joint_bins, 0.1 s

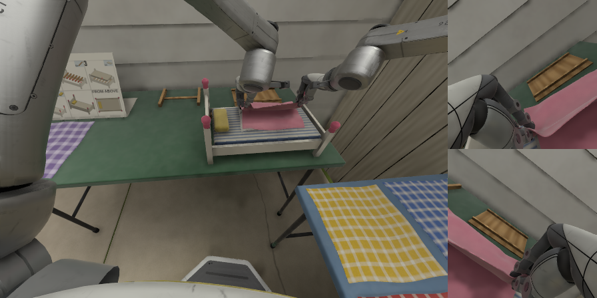R joints 115 67 -122 96 -104 26 -123, 713 -230 179, 20 6 -98, 96 19 21, 0, tips 17 43 133, 26 52 135, 8 52 136, -12 51 131. L joints 129 25 -124 89 -100 51 -73, 681 -21 179, 21 2 -98, -96 -19 -21, 0, tips 17 -43 132, 26 -53 135, 3 -48 134, -11 -50 131. Torso joints 582. Base. Head 6 48. Camera 134 7 519, 66 7 -75, 11 -99 0

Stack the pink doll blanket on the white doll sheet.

128 129 128 131 123 128 133 0 128 128 128 128 128 128 128 128 128 128 128 128 128 127 128 130 126 128 131 0 128 128 128 128 128 128 128 128 128 128 128 128 128 128 128 128 128 128
